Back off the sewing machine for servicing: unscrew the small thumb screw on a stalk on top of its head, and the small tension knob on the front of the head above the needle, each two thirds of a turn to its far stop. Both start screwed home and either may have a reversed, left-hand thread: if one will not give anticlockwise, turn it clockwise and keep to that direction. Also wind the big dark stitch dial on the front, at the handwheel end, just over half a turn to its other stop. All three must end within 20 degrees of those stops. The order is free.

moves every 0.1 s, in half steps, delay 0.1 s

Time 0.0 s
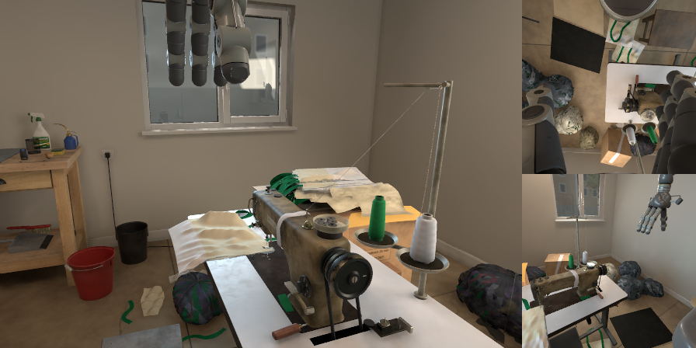C514 R484491346500600500466500594153t500408676i530590678m500590678r470590678e386412344

hold
Ri500503499r500503499
Ri500513494r500513494
Ri500520490r500520490
Ri500528483r500528483
Ri500522485r500522485
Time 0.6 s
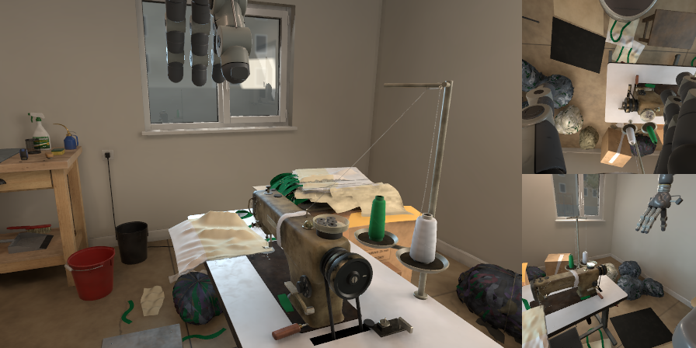C514 R484491346500600500466500594153t500408676i530610668m500590678r470610668e386412344

Ri500512491r500512491
Ri500506495r500506495
Ri500503497r500503497
Rt500501500m500499500
R501506517500502500500t500509500i500502498m500491500r500502498
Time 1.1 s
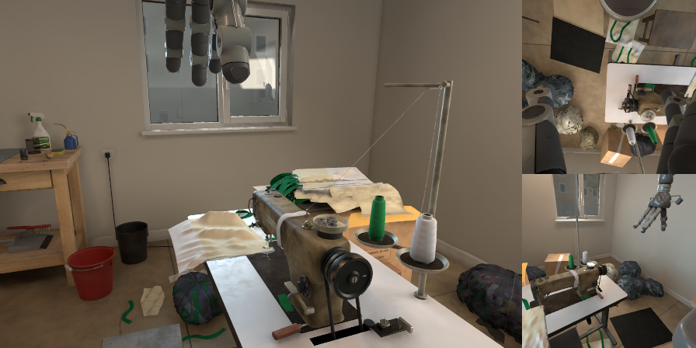C514 R484491346500600500466500594153t500408676i530622660m500590678r470622660e386412344

R503514544501506498500t500512500m500488500
R504524571504510498500t500511500m500489500
R507530590504512498500t500509499m500490499
R508534600504516498500t500508499m500490499
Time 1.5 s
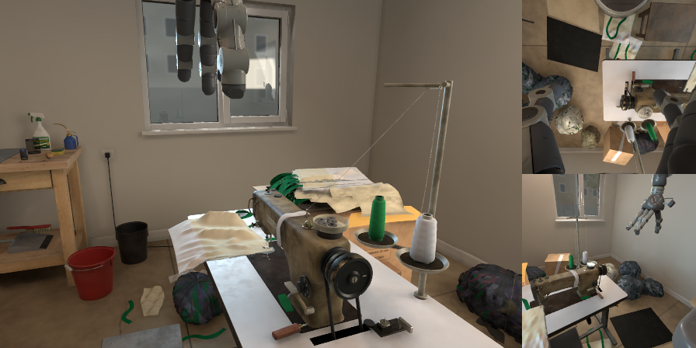C514 R485495360501600502473499596132t500420676i530622660m500576679r470622660e387412345

R508538607505518496500t500507499m500489499
R508540611505520496500t500506500m500488500
R508540611505520496500t500507500m500487500
R509538612508522495500t500508500m500487500
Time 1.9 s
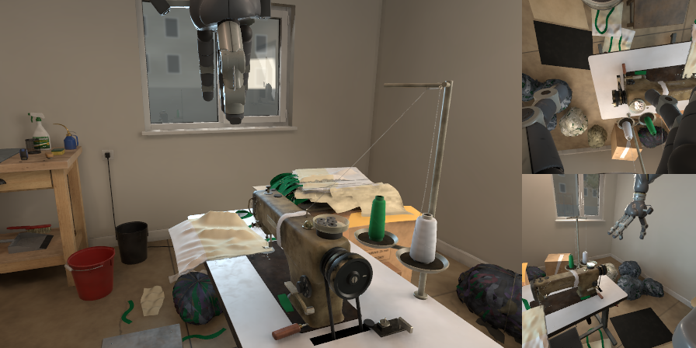C514 R486504384504600504488497599110t500428676i530622660m500561678r470622660e393414349

R510538611508524495500t500509500m500487500
R510540611507526497500t500509500m500488500
R510542611508528498500t500509500m500488500
R510542611509530496500t500509500m500488500
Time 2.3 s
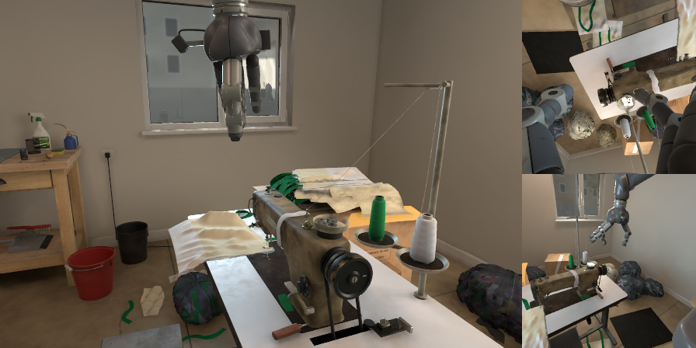C514 R488513409506600508508492599086t500437676i530622660m500546678r470622660e402417356

R510542611509532496500t500510500m500488500
R511540609508534498500t500510500m500488500
R512542607508534498500t500510500m500488500
R514546608510536499500t500511500m500489500
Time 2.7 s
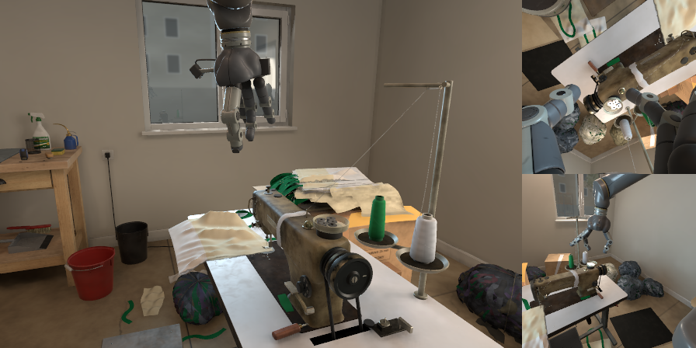C514 R490523434509599511533487593061t500448676i530622660m500532678r470622660e411423367

R513546610510540499500t500512500m500495500
R514546608510542499500t500512500m500496500
R514546608512544500500t500512500
R516548605511546502500t500512500m500498500
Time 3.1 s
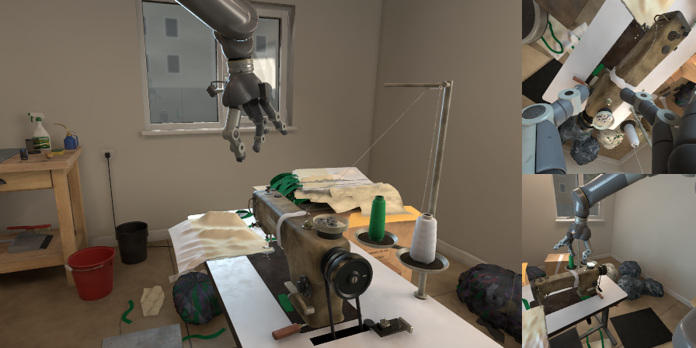C514 R492533458512598514561482577041t500461676i530622660m500525678r470622660e418434381

R516550605512548503500t500513500
R516552605512552503500t500503499i500502498m500494499r500502498
R517554603512554503500t500508497i500499500m500484495r500499500
R519556600514556504500t500503499i500503497m500498499r500503497
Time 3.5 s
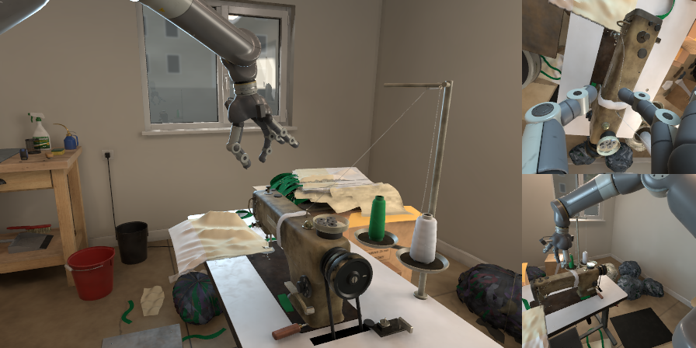C514 R495544481514598516586480546026t500470675i530620661m500519677r470620661e423449399

R523558595516560505500t500509498i500501499m500493497r500502499
R524556586516558505500t500501501i500508493m500509503r500508493
R522554573513552506500i500505496r500505496
R521548556511544505500i500505496
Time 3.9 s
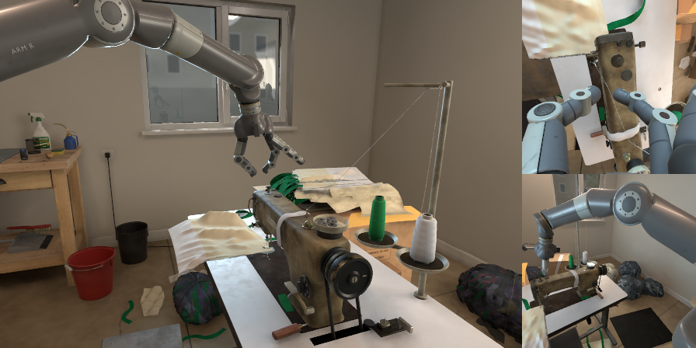C514 R499557500516597519599483504023t500475675i530623659m500521677r470624657e425472413

R520542539510536504500
R517530525506524502500
R513524517504512500500i500501499
R510518511i500502498
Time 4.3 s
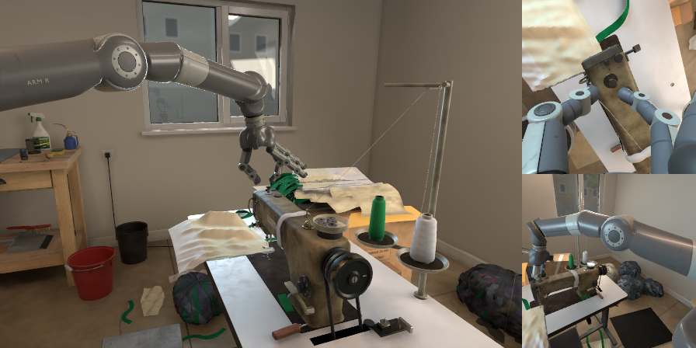C514 R502565507517597520598486484026t500474675i530623659m500523678r470624657e427488418

R508512505503502499500
R505506503
R502502501500500500500i500503497
hold
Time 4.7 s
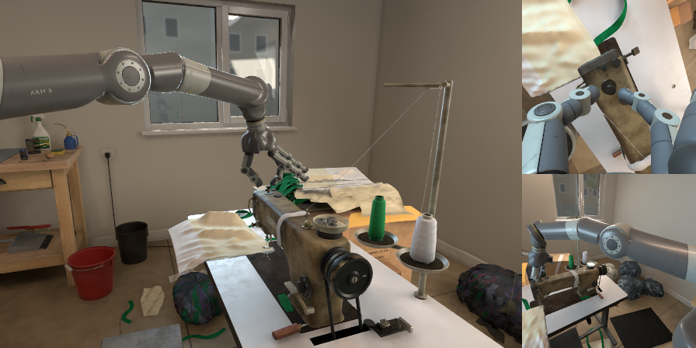C514 R503567508517596520598486483026t500474675i530623659m500523678r470625657e428493419

hold
hold
hold
R504512500t500504500i500502498m500495500
R508522503
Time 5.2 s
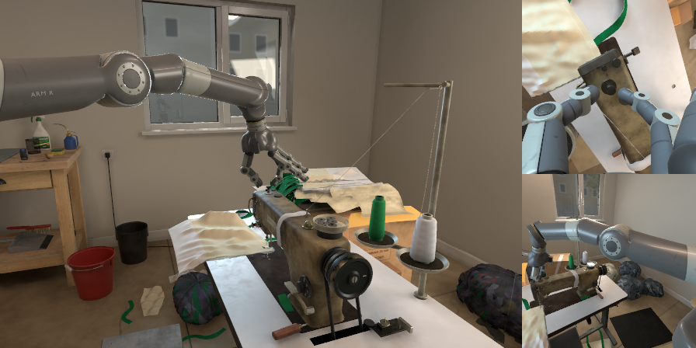C514 R504567508517596520598486483025t500475675i530622659m500523678r470625657e428494419

R509524501m500495500
R504514500t500504500m500495500e506546502
R500506500t500504500m500495500e504528500
Rm500495500e502510501
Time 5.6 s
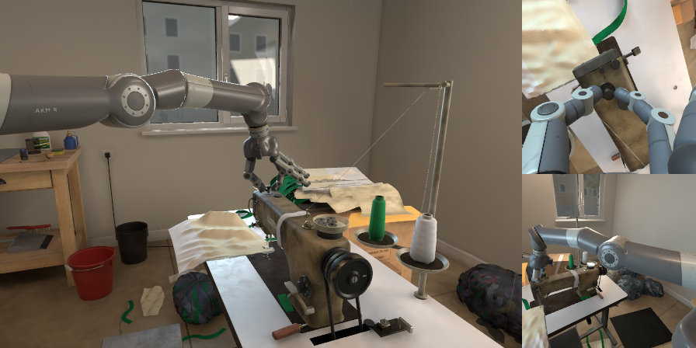C514 R505571508517596520598486483015t500479675i530621660m500517678r470625657e429504419

Rt500504501m500500499
R500500500t500499500m500498499
Rt500504498i500502498m500490496r500498502
Rt500508497i500498502m500483494r500493506
Rt500507497i500493505m500486495
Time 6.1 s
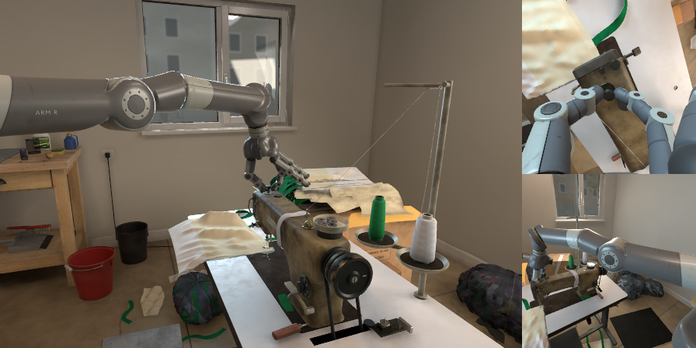C514 R505571508517596520598486483011t500481675i530621661m500515678r470624658e429504419

Ri500492506m500487495r500492506
Rt500508497i500492506m500485494r500492506
Rt500510496i500492505m500482492r500492506
R498496499498492499500t500511495i500492505m500480491r500492505
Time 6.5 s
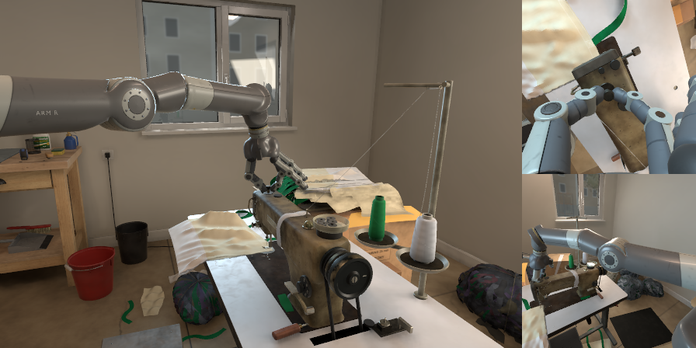C514 R505571508517596520598486483008t500483675i530612667m500513677r470614666e429505419

R498496499496478495500i500493504r500492505
R498494499494470494500t500511496i500492504m500480491r500492505e500500500
R498494499495468492500i500493504m500480491r500492505
R499494502496474495500i500493503e500510500
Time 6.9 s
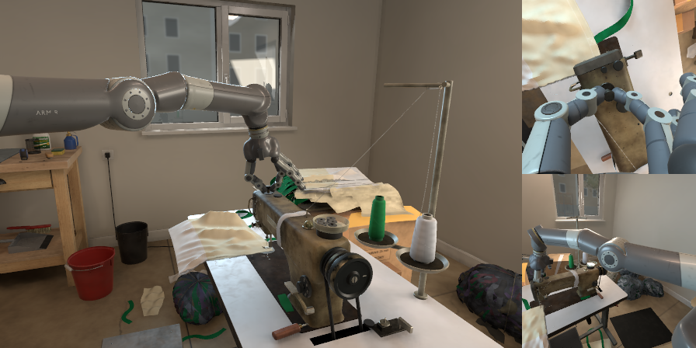C514 R505572508517597520599483500006t500484674i530602673m500513677r470604672e429504419

Ri500494503
hold
hold
R500494500496480495500
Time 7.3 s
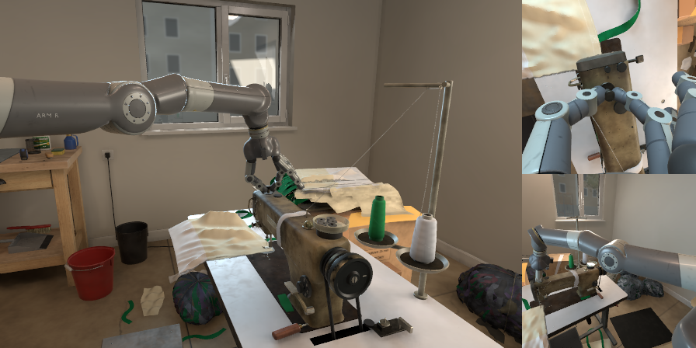C514 R505572508517596520598481508006t500484674i530596676m500513678r470600675e429506419

R500494500492458490500
R499496502490438486500
R499496502487424483500i500499500m500478489
R499496502486418481500
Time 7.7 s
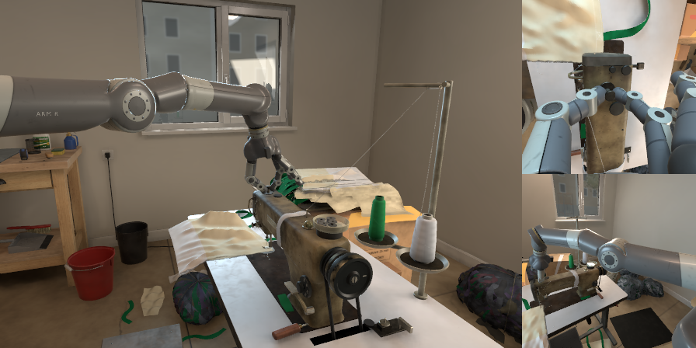C514 R505571508516597520587476543007t500484674i530595676m500514679r470600675e429503419

R499496502484416480500
R501496503484414480500e497516501
R500496504484410480500e500516500
R499496502486410481500e500508500
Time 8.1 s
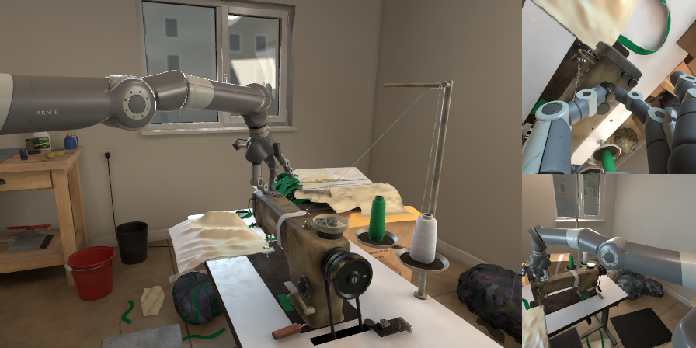C514 R505571508517597520539475589007t500485674i530594676m500515679r470600675e429505419

R499496502486414481500t500509496m500476488
R501496503486416481500e499488497
R501494503486416481500
R502494501487414483500
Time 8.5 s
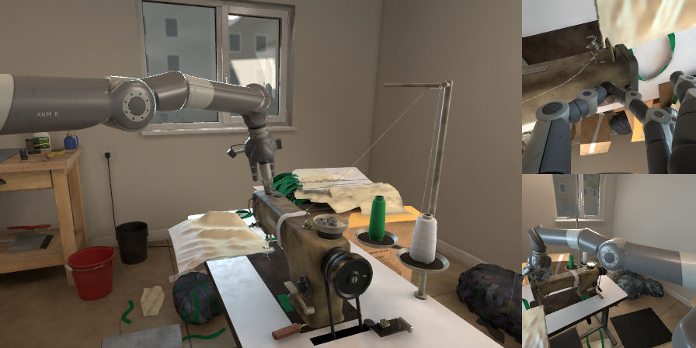C514 R504572508517597520473485595004t500484674i530594676m500512678r470600675e429503419

R502494501489412484500m500480490
R503494499491410485500
R503494499492410483500t500512495m500482491e516482486
R503494499494412484500
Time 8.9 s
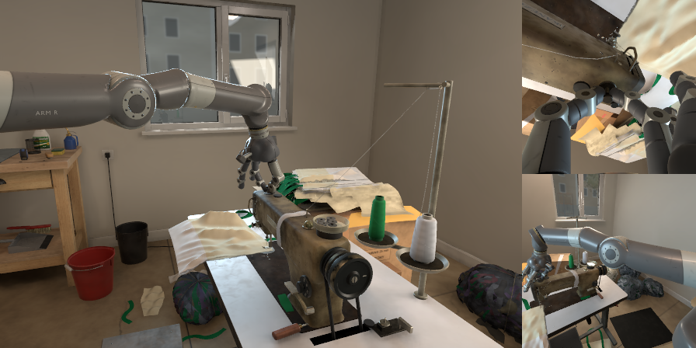C514 R504572508514596522418499558005t500482675i530594676m500510677r470600675e431501417

R503494499494412484500
R502494501495424485500
R502494501497440486500
R502494501499458490500t500513495m500483492
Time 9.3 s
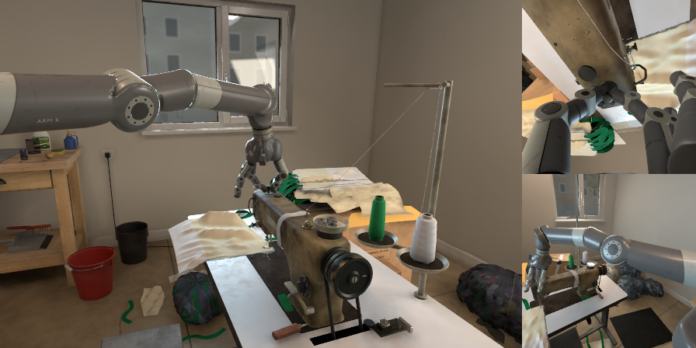C514 R505572508510596526400510501006t500481676i530594676m500510676r470600675e433502416

R501494503500480493500
hold
R501494503501500498500
hold
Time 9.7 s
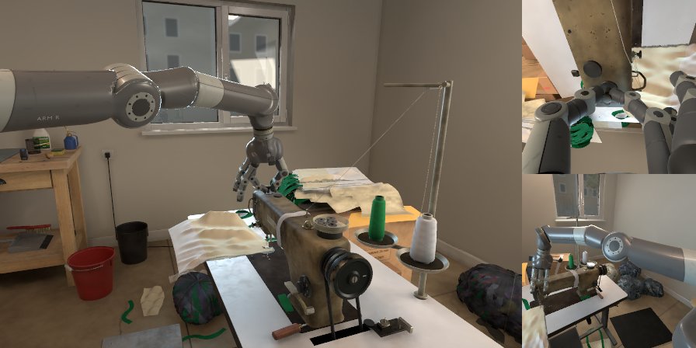C514 R505572508509596527402513487006t500481676i530594676m500510676r470600675e433500415

hold
R501492503t500509496m500489495
R501490503t500502499m500497499
R501488503t500499500m500501500
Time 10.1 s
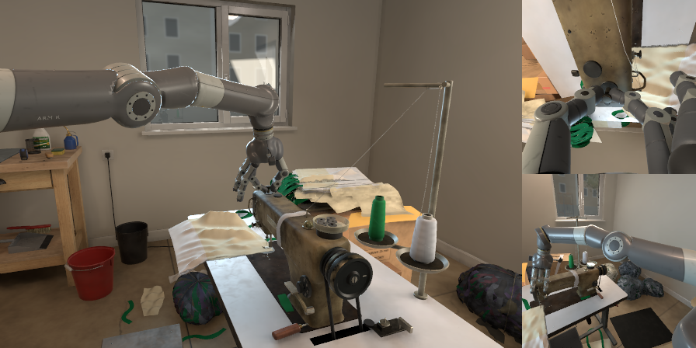C514 R505571508509596527402513487008t500480676i530594676m500511677r470600675e434500414

R501488503500504500500t500498500m500502500
R499490502501522503500t500497500m500502499e498504506
R499498502502542508500t500495500i500504498m500504499r500503498e498492499
R500498500504564512500t500493499i500516492m500509499r500513492
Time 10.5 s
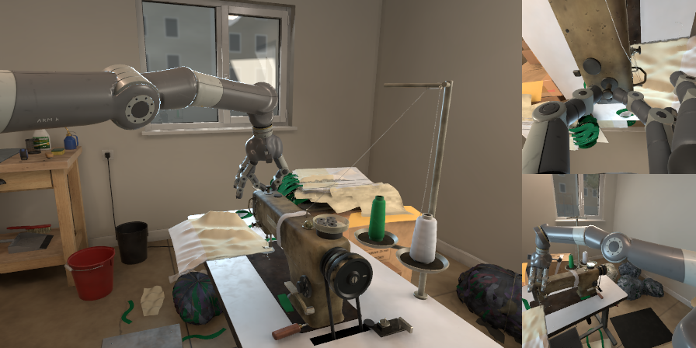C514 R504570508510596526401510503017t500476677i530595676m500516677r470600675e433500415

R500502500505580515500t500496499i500520489m500510500r500515491
R499500502505584515500t500499500i500519488m500506501r500515490
R497500501506582513500t500501500i500515489r500511491
R499500502505568510500i500511491r500508493
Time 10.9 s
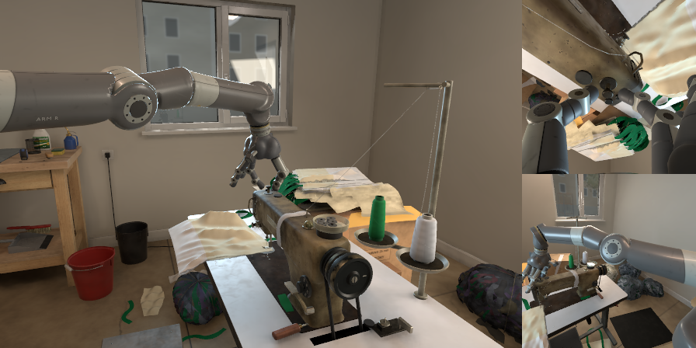C514 R505570509515596522420498561029t500473676i530617663m500524678r470617664e430501418

R500500500505550508500i500507494r500507494
R500502500502526504500
R501500498502508501500r500503497e504488498
Ri500501499e502482497
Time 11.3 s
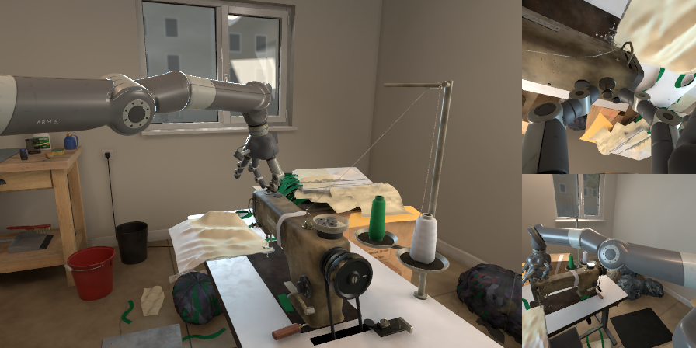C514 R505570509516596521437494578028t500473676i530624657m500524678r470624658e429503418

hold
Rt500504500m500497500
R500502500t500505500m500495500
R498504499t500505500
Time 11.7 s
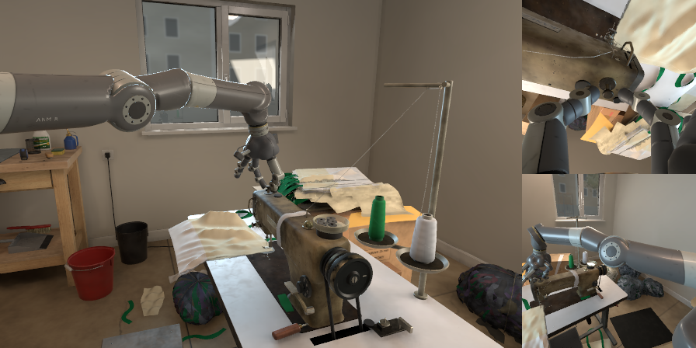C514 R505570508516596521437494578023t500476676i530624657m500522678r470624657e430502418

R498504499t500505500m500495500
R500502500t500505500m500495500
Rt500505500m500495500
Rt500500499m500495500
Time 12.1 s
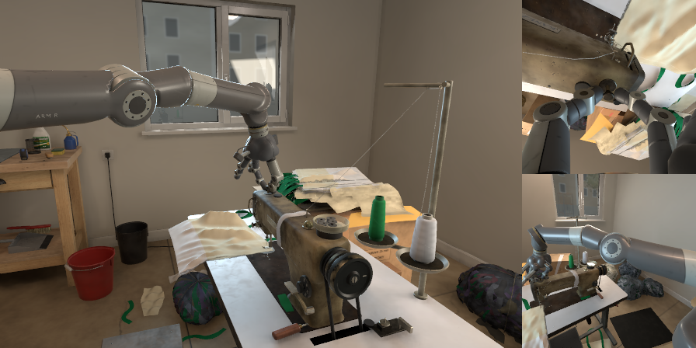C514 R505571508517596521437494578013t500480676i530624657m500516678r470624657e430500417

Rt500502499m500498499
Rt500508497i500496504m500490496r500497503
Rt500514495i500493506m500483492r500495505
Rt500516494i500493506m500481491r500493506
Ri500492506m500481491r500492506
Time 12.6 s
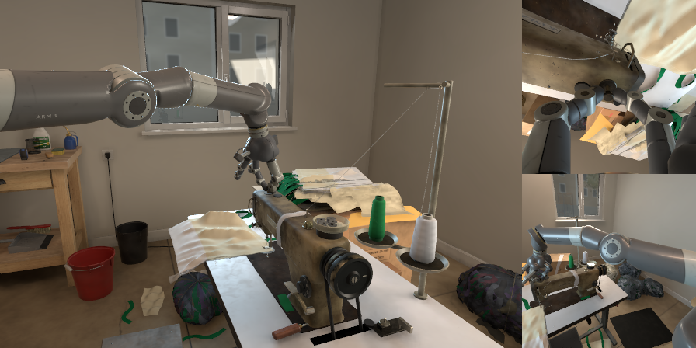C514 R505571508516596521437494578008t500482675i530620661m500514677r470622660e430500418

Ri500492506r500492506
R499494502498490499500i500492506r500492506
R500494500496472495500i500492505m500482492r500492505
R500496500495450492500i500492505r500492505
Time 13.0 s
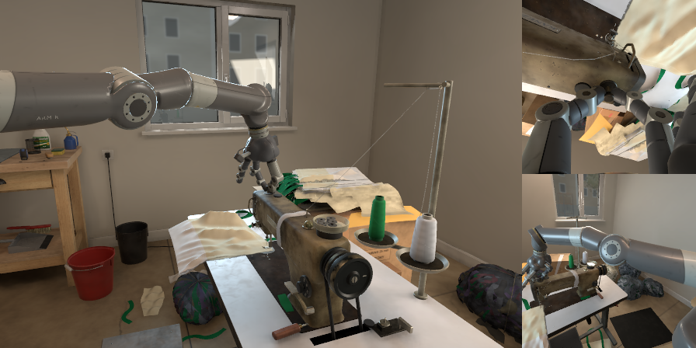C514 R505572508516596521433495574006t500483675i530611668m500512677r470612667e430503418

R498494499495428490500i500492505r500492505
R498494499494416487500i500492505r500492505
R500494500495416485500i500493504r500492505
R498494499495424485500
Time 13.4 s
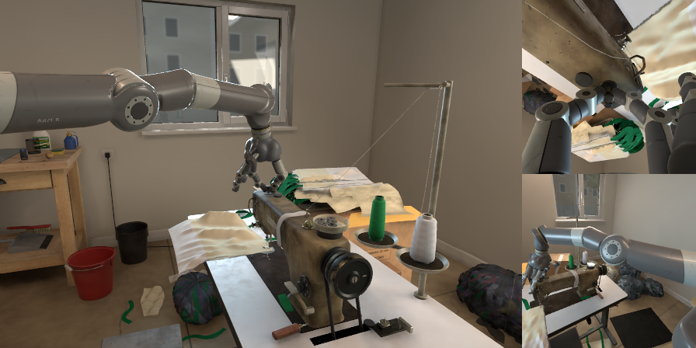C514 R505572508512596525404505528006t500483676i530601674m500512676r470602673e432502416

R498494499497438486500
R500494500499458490500
R497494501500480496500
hold
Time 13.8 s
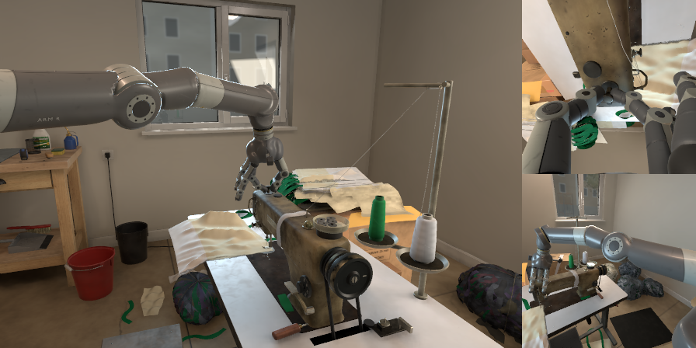C514 R505572508509596527402513488007t500482676i530598675m500512676r470598676e434500415

Ri500499500m500484493r500501499
hold
R499494502499494497500
R499494502499482494500i500497501m500485494r500498501
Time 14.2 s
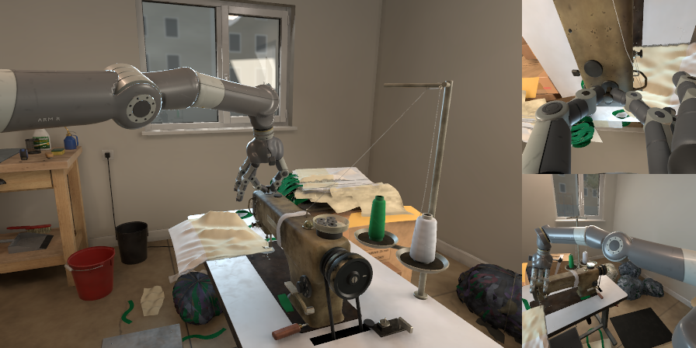C514 R505572508509596527402513485007t500482676i530597675m500512676r470599675e433501415

R497494501499478494500
hold
R497496501499496497500
hold
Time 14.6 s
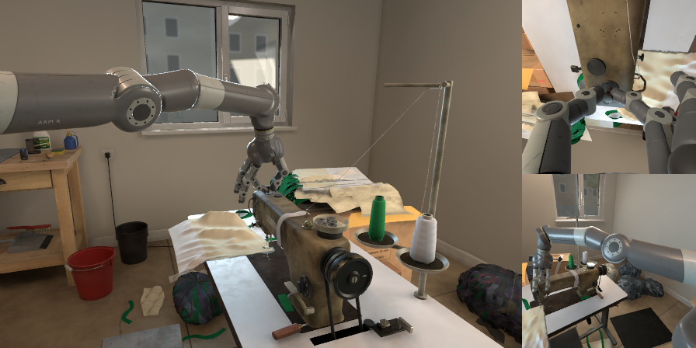C514 R505572508509596527404516476007t500482676i530595676m500512676r470596676e433501415

hold
R499494502t500510496m500491496
R499490502t500502499m500498499
R497488501t500499500m500501500
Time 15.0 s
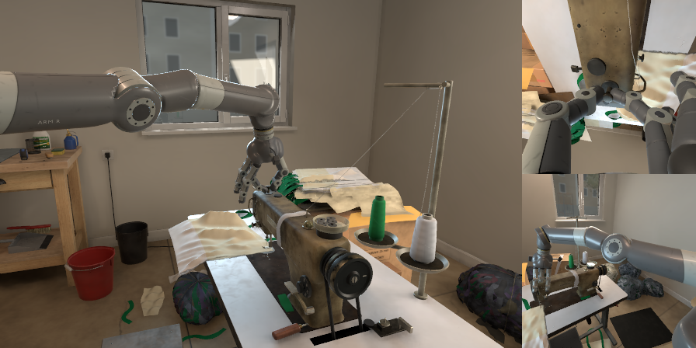C514 R505571508509596527404516475009t500481676i530595676m500512677r470596676e433502415

R498486499t500498500m500502500
R498480496t500497500m500503500
R495474492503500499500t500495499i500506497m500505499r500505497
R493470489507502497500t500494499i500516491m500508500r500516491
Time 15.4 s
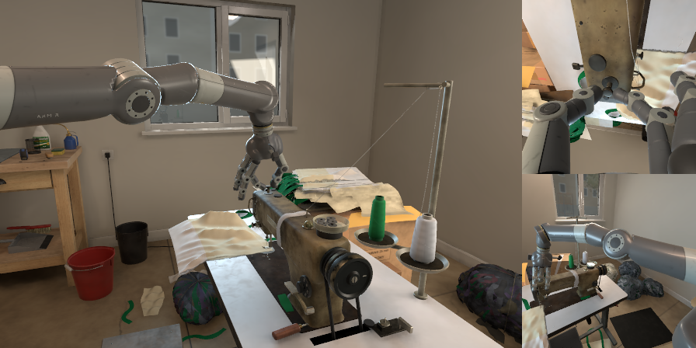C514 R504567508509596528405517475016t500477677i530595676m500516677r470597676e435493412

R491470485509502496500t500496499i500520488r500520487
R484472485512504496500i500519488m500505501r500519487
R480478487516506494500i500515489m500502501r500514490
R478482486520510494500r500509493
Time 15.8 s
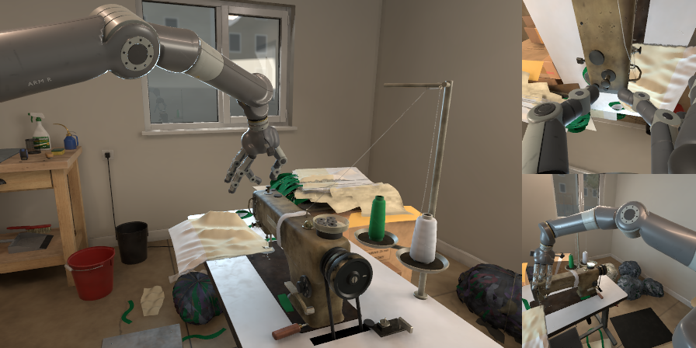C514 R501561505515592537405523480027t500473676i530618662m500524678r470619661e438472401

R474488486525512494500i500506495r500505496
R473494487526514493500
R473498487528516494500i500502498r500501499
R471502489528516494500i500501499
